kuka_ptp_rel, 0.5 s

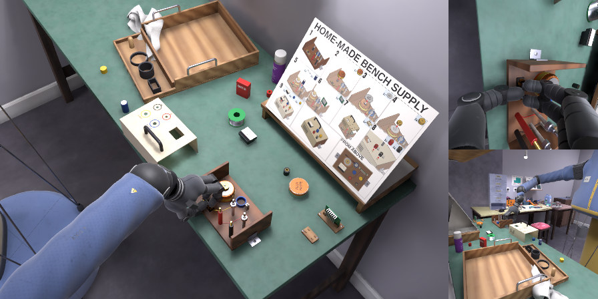R joints 69 69 -92 119 -43 -27 103, 706 -343 27, 47 20 -86, 80 33 51, 0, tips 0 -12 158, 15 10 160, -15 10 160. Torso joints 738. Base. Camera 608 -994 1159, 13 58 -80, 98 -22 0

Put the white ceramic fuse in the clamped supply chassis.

PTP_REL {A1 0.07, A2 -0.03, A3 0.06, A4 0.10, A5 -0.17, A6 -0.04, A7 0.16}
GRIP(5.7)
SET_thumb({thumb_x 0.0, thumb_y -7.3, thumb_z 2.3})
SET_index({index_x 0.0, index_y 5.3, index_z 0.9})
SET_middle({middle_x 0.0, middle_y 5.8, middle_z 0.8})
